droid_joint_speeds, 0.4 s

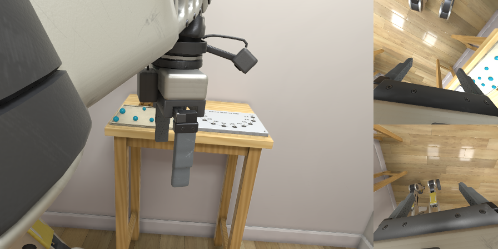R joints 116 58 -94 123 -69 98 -115, 342 -214 182, 0 0 -100, 0 -100 0, 110. L joints 96 34 -84 110 -82 97 -103, 391 100 130, 0 0 -100, 0 100 0, 110. Torso joints 371. Base. Camera 263 -529 358, 28 88 -38, 96 -27 9

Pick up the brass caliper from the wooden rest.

[0.00, -0.01, 0.00, 0.00, 0.00, 0.00, 0.01, 0.00, 0.00, 0.01, 0.00, 0.00, 0.00, 0.00, -0.01, 0.00, 0.000, 0.040, 0.002, 0.303]
